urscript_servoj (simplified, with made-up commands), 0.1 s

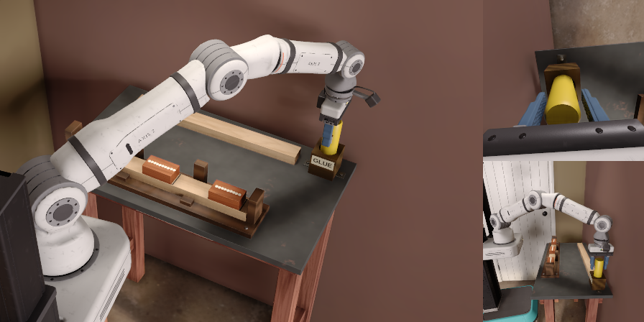R joints 40 63 48 0 69 -120, 624 -469 121, 0 -1 -100, -99 17 0, 57. Torso joints 481. Camera -791 -527 1259, 73 14 -67, 25 -96 7
servoj([0.6921, 1.0995, 0.8316, -0.0055, 1.2078, -2.0902])
rq_move(124)
set_torso([0.481])

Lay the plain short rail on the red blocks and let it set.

servoj([0.6921, 1.0897, 0.8271, -0.0054, 1.2218, -2.0903])
